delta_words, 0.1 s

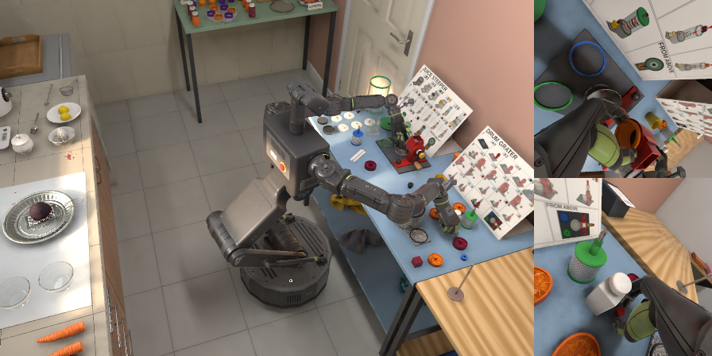R 779 1555 1192, 0 100 0, 58 0 -81, 26, tips 15 28 123, 24 69 125, 6 69 125, -10 40 66, -21 39 59. L 704 1453 1649, 29 3 -96, -16 -98 -8, 50, tips 16 -15 124, 24 -79 126, 7 -80 125, -10 -43 56, -22 -42 51. Base. Camera 1569, 0 72 69, 100 0 0

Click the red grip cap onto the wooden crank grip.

R left 1 down 1 tipaway 0 close 1t500501500i500498500m500498500r500500499l500500500 L right 0 tipaway 0 close 15t502464490i498519496m500519494r500501500l501500500 B500500500
